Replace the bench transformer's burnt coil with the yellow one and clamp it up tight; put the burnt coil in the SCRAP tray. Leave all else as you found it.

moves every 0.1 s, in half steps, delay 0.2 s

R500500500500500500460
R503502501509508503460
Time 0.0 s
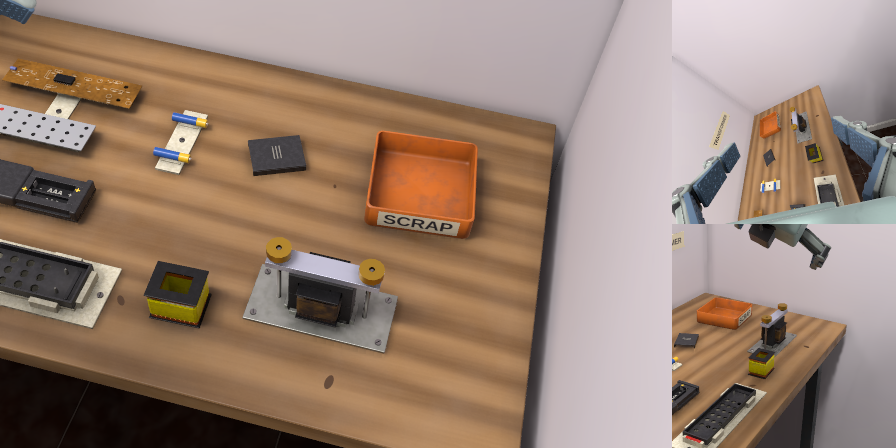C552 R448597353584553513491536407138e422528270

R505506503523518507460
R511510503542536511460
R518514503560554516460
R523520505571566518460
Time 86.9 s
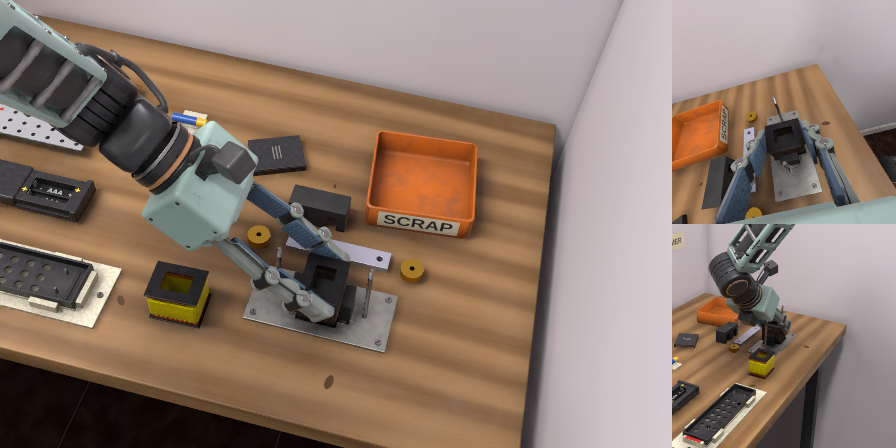C552 R505662365574566483477500403051e443551320

hold
hold
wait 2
R500486500
R500472500
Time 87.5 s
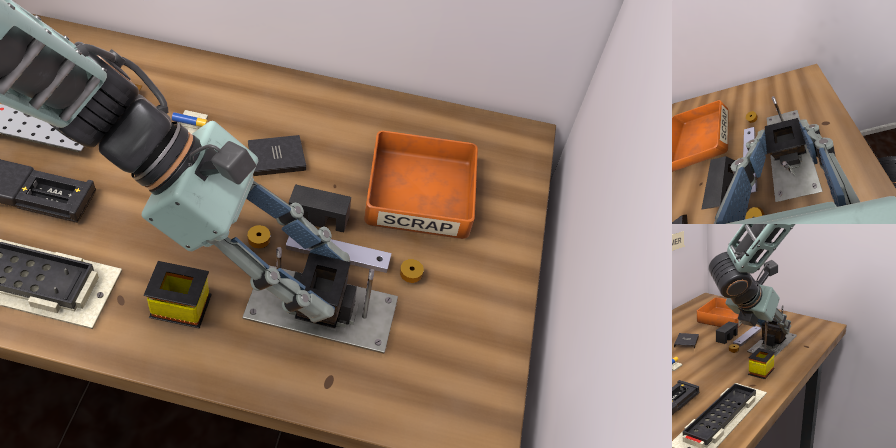C552 R505662365574566483477500403051e443551320

R500466500
R501464504
R509456516500498500500
R520452529500494500500
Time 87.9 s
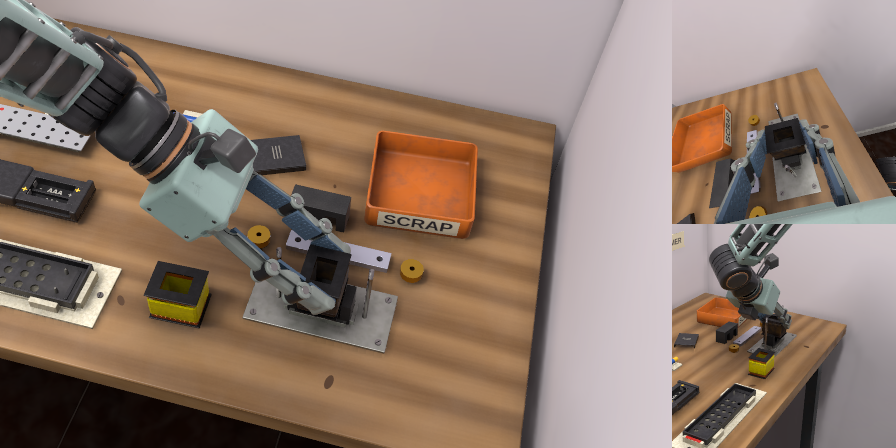C552 R505657365573566483477500403051e442548318

R536472551500490500500
R549494572502488499500
R556504580501486497500
R556502578499484498500
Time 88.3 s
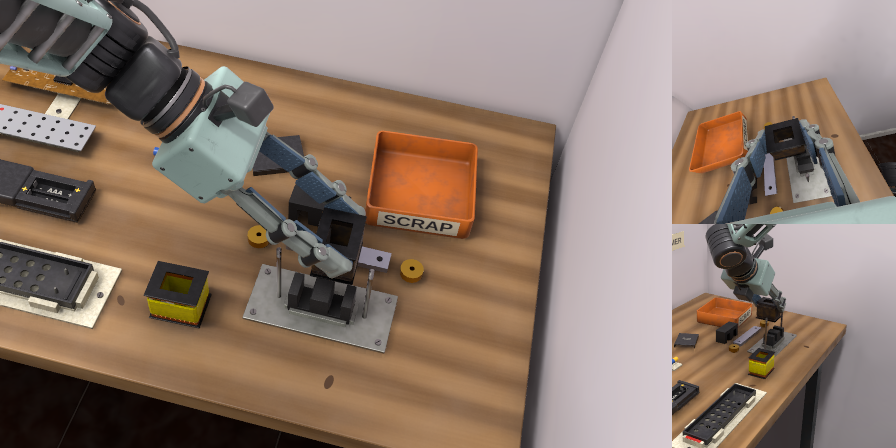C552 R509649372574566486481500402051e443547316

R556500580502484499500e535538528
R554502581502484499500
R556502578502484499500
R551504576502484499500
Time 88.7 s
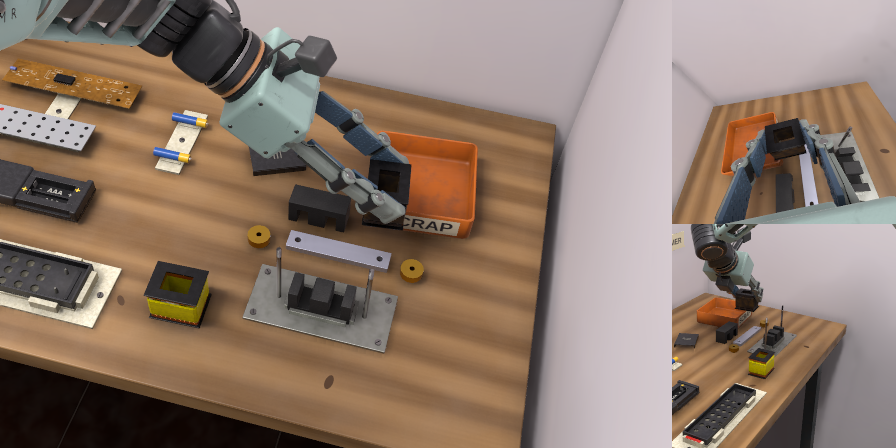C552 R522649389575566493491499400051e450556323

R537514555502488499500
R519522532501492497500
R508516512
hold
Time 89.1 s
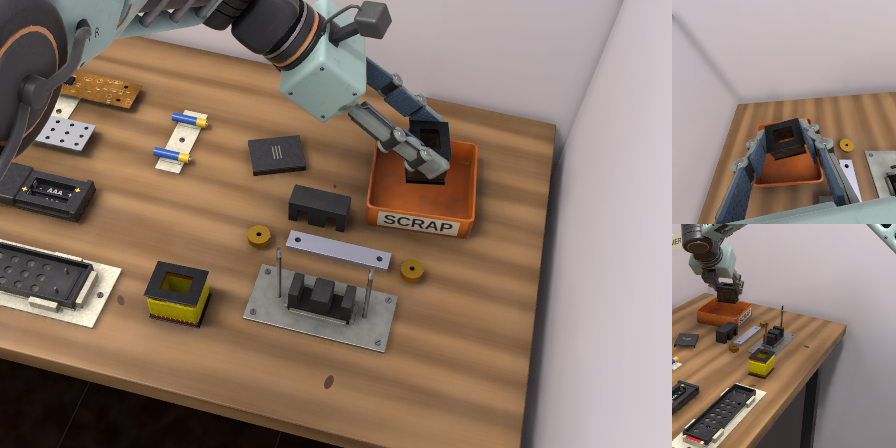C552 R533652405575566501502500400051e457567330

hold
hold
R498520501
R498540501
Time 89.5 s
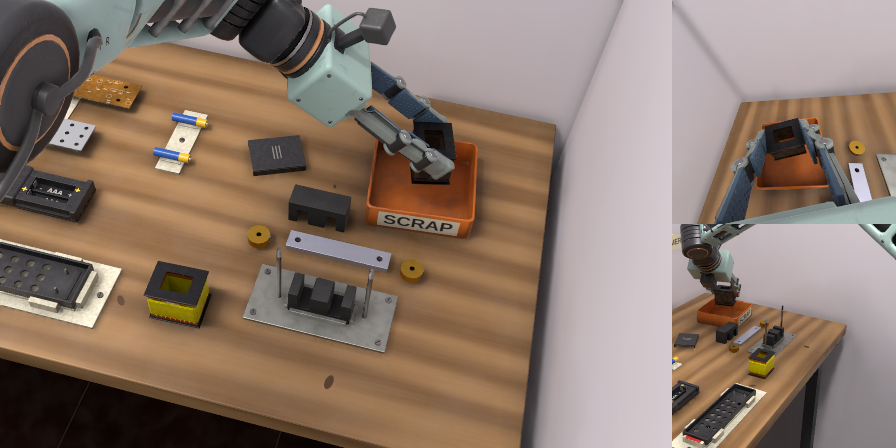C552 R534653406576565502503500400051e457568330

R500546500500500500500
R499536498
R499526498
R498518501
